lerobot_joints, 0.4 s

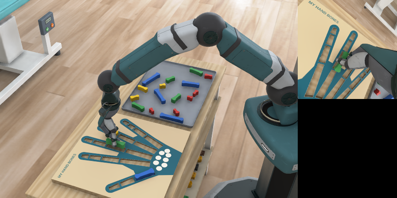R joints 16 45 83 52 31, 596 -117 42, -41 44 -80, 55 -58 -60, 0, tips 47 45 120, 21 46 120, 5 41 64. Torso joints 530. Base. Camera 727 819 1001, -19 -75 -64, -97 25 0
{"j1.pos": 15.5, "j2.pos": 45.0, "j3.pos": 83.2, "j4.pos": 51.6, "j5.pos": 31.1, "grip.pos": 0, "thumb_x.pos": 46.6, "thumb_y.pos": 44.7, "thumb_z.pos": 119.8, "index_x.pos": 20.7, "index_y.pos": 46.5, "index_z.pos": 119.9, "middle_x.pos": 5.4, "middle_y.pos": 40.6, "middle_z.pos": 64.2, "t1.pos": 530.2, "forward.pos": 0.0, "left.pos": 0.0, "turn_left.pos": 0.0}

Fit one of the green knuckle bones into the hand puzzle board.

{"j1.pos": 15.2, "j2.pos": 45.7, "j3.pos": 83.2, "j4.pos": 50.9, "j5.pos": 30.8, "grip.pos": 0, "thumb_x.pos": 44.8, "thumb_y.pos": 45.8, "thumb_z.pos": 119.9, "index_x.pos": 20.7, "index_y.pos": 46.0, "index_z.pos": 119.6, "middle_x.pos": 5.4, "middle_y.pos": 39.9, "middle_z.pos": 64.6, "t1.pos": 530.2, "forward.pos": 0.1, "left.pos": 0.0, "turn_left.pos": 0.0}
